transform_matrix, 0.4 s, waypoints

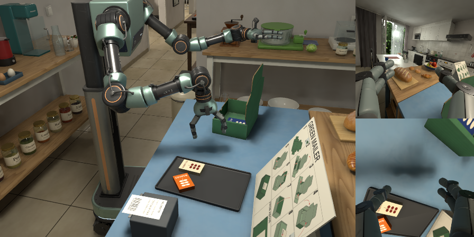R 482 -432 96, 15 4 -99, 96 23 16, 99, tips 0 -59 146, 12 58 147, -12 57 147. L 788 74 347, 68 -72 10, -73 -68 8, 85, tips 0 52 146, 12 -50 147, -12 -51 147. Base. Camera 475 -1480 734, -10 87 -48, 100 10 -3
right matrix: -0.230 0.961 0.152 0.482 0.973 0.226 0.038 -0.432 0.002 0.157 -0.988 0.096; gripper: 0.099; thumb: 0.000 -0.059 0.146; index: 0.012 0.058 0.147; middle: -0.012 0.057 0.147
left matrix: -0.006 -0.730 0.683 0.788 0.129 -0.678 -0.724 0.074 0.992 0.084 0.098 0.347; gripper: 0.085; thumb: 0.000 0.052 0.146; index: 0.012 -0.050 0.147; middle: -0.012 -0.051 0.147
base: 0.000 0.000 0.000

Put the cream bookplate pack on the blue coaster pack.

right matrix: 0.163 0.984 0.072 0.431 0.968 -0.173 0.183 -0.528 0.192 0.040 -0.981 0.074; gripper: 0.102; thumb: 0.000 -0.060 0.145; index: 0.012 0.059 0.146; middle: -0.012 0.059 0.146
left matrix: -0.005 -0.730 0.684 0.788 0.130 -0.678 -0.723 0.074 0.991 0.085 0.098 0.347; gripper: 0.086; index: 0.012 -0.051 0.147
